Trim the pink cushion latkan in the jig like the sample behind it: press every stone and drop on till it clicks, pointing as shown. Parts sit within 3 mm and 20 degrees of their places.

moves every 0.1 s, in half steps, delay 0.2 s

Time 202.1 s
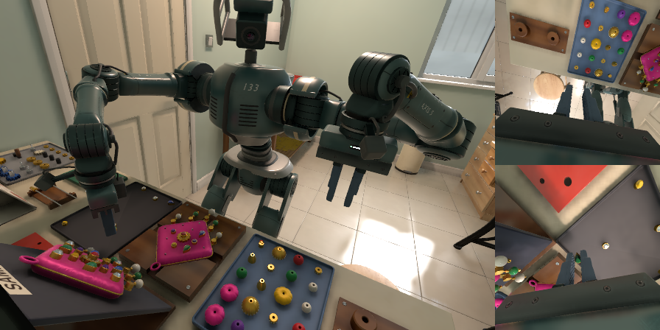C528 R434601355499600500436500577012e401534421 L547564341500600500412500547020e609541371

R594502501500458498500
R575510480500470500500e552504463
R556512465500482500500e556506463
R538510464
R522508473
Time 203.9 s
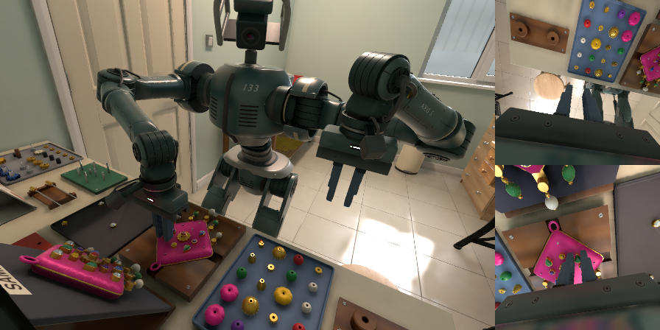C528 R461604352500600500412500547012e417537411 L547564341500600500412500547020e609541371

R500512500
R500516500
R500522500
R500528502
R500532502
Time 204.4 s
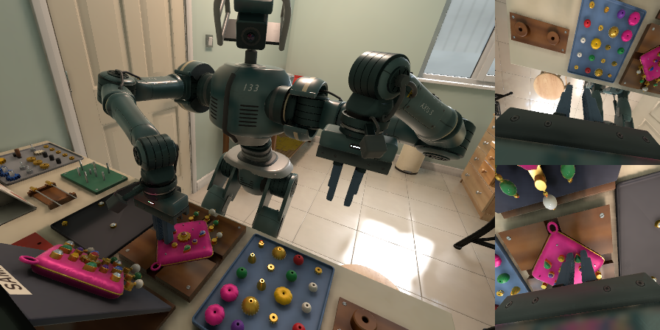C528 R461606352500600500412500547012e417538411 L547564341499600500412500547020e609541371

R500536502
hold
hold
hold
R500522502
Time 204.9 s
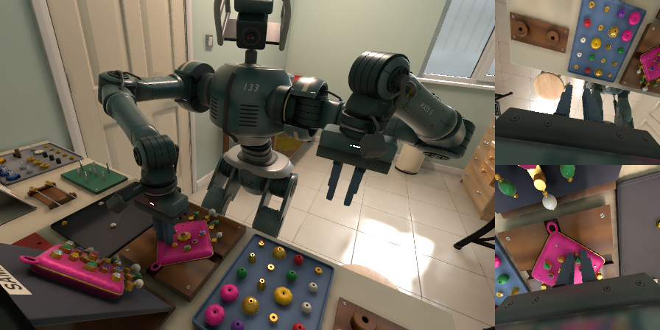C528 R461606352500600500412500547012e417538411 L547564341500600500412500547020e609541371

R500512502
R500504502
R500498502
R500494500
R500492500
hold
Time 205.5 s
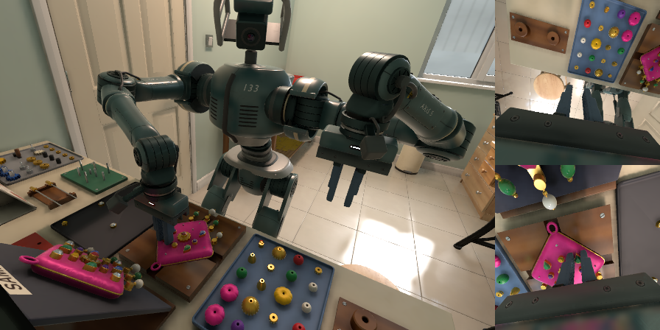C528 R461606352500600500412500547012e417538411 L547564341500600500412500547020e609541371

hold
hold
R500502500
R500506500
hold
R500504500500500500510
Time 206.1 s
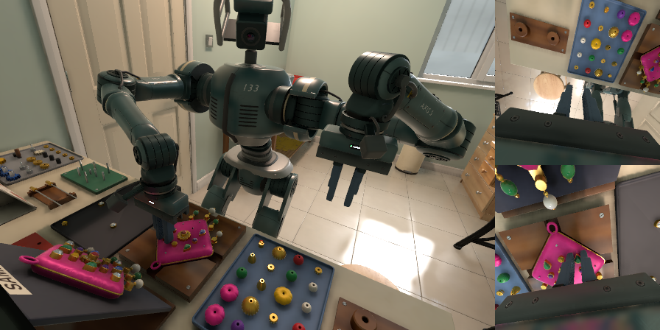C528 R461606352500600500412500547012e417538411 L547564341500600500412500547020e609541371

R500502500500500500508
hold
hold
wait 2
R500486500
R498474502
